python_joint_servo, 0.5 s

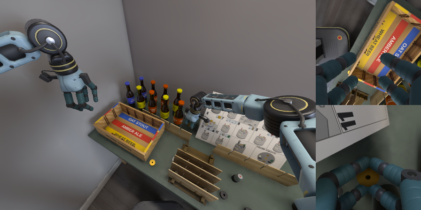R joints 89 29 -121 69 -79 60 79, 553 -207 766, 0 0 -100, -75 66 0, 0, tips 20 -4 130, 19 7 130, -19 4 129, -19 -5 129. L joints 122 60 -103 107 -71 100 46, 438 264 1072, 0 0 -100, 100 0 0, 30, tips 18 23 131, 19 -23 131, -19 -23 131, -19 23 131. Torso joints 665. Base. Head 0 45. Camera 136 0 1367, 70 0 -71, 0 -100 0
right.servo_j([1.546, 0.507, -2.104, 1.203, -1.381, 1.055, 1.375])
right.gripper.move(0.000)
right.move_thumb(0.020, -0.004, 0.130)
right.move_index(0.019, 0.007, 0.130)
right.move_middle(-0.019, 0.004, 0.129)
right.move_ring(-0.019, -0.005, 0.129)
left.servo_j([2.130, 1.052, -1.799, 1.860, -1.232, 1.739, 0.809])
left.gripper.move(0.030)
left.move_thumb(0.018, 0.023, 0.131)
left.move_index(0.019, -0.023, 0.131)
left.move_middle(-0.019, -0.023, 0.131)
left.move_ring(-0.019, 0.023, 0.131)
torso.move(0.665)
base.move(0.000, 0.000, 0.000)
head.move(-0.001, 0.786)

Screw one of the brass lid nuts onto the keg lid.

right.servo_j([1.795, 0.602, -2.055, 1.371, -1.308, 1.266, 1.405])
right.move_thumb(0.019, 0.006, 0.125)
right.move_index(0.019, -0.009, 0.122)
right.move_middle(-0.019, -0.010, 0.122)
right.move_ring(-0.019, 0.008, 0.121)
left.servo_j([2.127, 1.054, -1.802, 1.863, -1.235, 1.735, 0.809])
left.gripper.move(0.031)
torso.move(0.667)
